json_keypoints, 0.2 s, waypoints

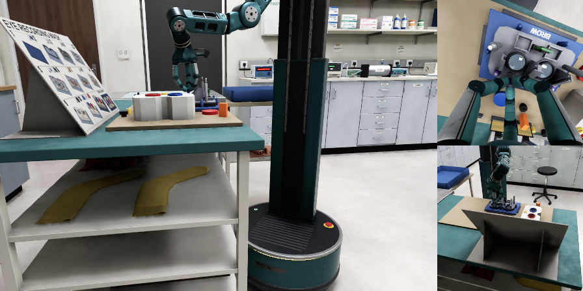R 378 -313 944, -4 6 -100, 92 39 -1, 6, tips 0 -11 152, 10 6 152, -10 6 152. Base. Camera 1328 317 1014, -86 -45 -26, -46 89 -1
{"arm": {"points": [382.7, -320.1, 1063.6, 366.3, -318.2, 944.0, 390.3, -307.9, 943.7], "thumb": [0.0, -11.3, 151.5], "index": [10.3, 5.9, 151.6], "middle": [-9.6, 5.5, 151.8]}, "base": [0.0, 0.0, 0.000]}

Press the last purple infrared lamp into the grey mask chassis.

{"arm": {"points": [382.9, -319.6, 1062.7, 368.4, -316.3, 943.2, 386.7, -308.4, 942.8], "thumb": [0.0, 1.5, 144.4], "index": [-6.7, -5.1, 139.6], "middle": [7.5, -3.9, 140.7]}}
